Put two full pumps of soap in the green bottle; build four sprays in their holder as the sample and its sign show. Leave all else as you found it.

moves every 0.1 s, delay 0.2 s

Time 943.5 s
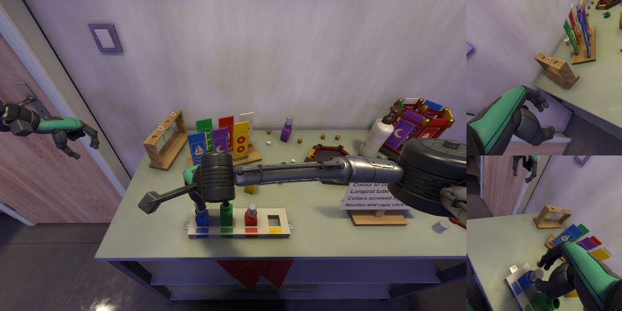C545 R474603315497600498455500589030t515524624i523568626m506569625r490541558l478541553e573555296 L382600358500600500449500414038t515480625i523426625m506427625r490460566l479461560e377560256 E500540

Rr500500502l500500503
Rt500504500i500498500m500497500r500499505l501500503
R500499500500499500500t500506500i500496500m500495500
R500499500500498500500
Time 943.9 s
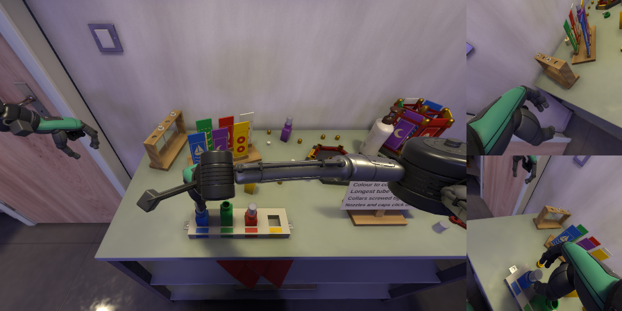C545 R474603315497600498455500589034t515522624i524571625m506571625r490541562l478540558e573555296 L382600358500600500449500414038t515480625i523426625m506427625r490460566l479461560e377560256 E500540

R500500500500497500500t500505500i500496500m500495500
R501500500500497500500t500504500i500496500m500495500
R501500500500497500500t500504500i500496500m500495500
R500500500500497500500t500504500i500496500m500495500
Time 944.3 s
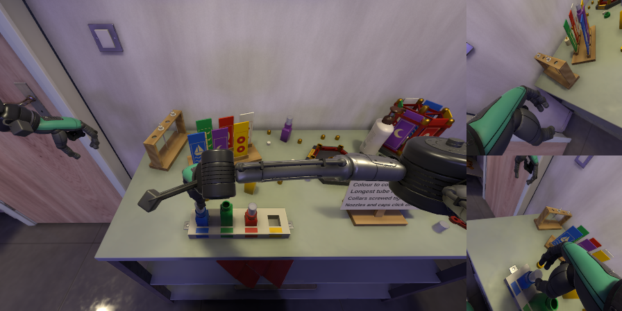C545 R474603315497600498452500588023t515528624i524567625m506565625r490540566l479539560e573555295 L382600358500600500449500414038t515480625i523426625m506427625r490460566l479461560e377560256 E500540

R500500499500497500500t500504500i500496500m500495500
R500500500500498500500t500504500i500496500m500495500
R500499500500497500500t500504500i500496500m500495500
R500500500t500504500i500496500m500495500
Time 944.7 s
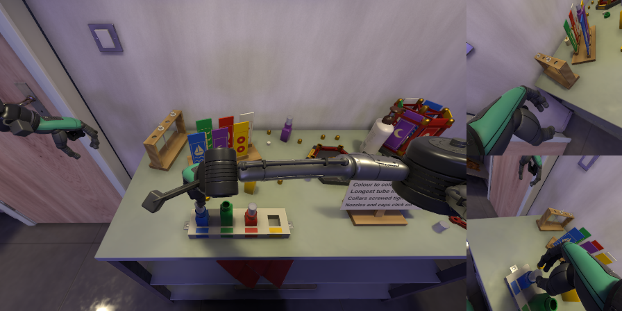C545 R474603315497600498449500586013t515533624i524562625m506560625r490540566l479539560e574555295 L382600358500600500449500414038t515480625i523426625m506427625r490460566l479461560e377560256 E500540

R499502501498499498500t500504500i500495500m500495500
R498504502497499495500t500505500i500495500m500495500
R498504502497499495500t500505500i500495500
R499505501498500497500t500505500i500495500
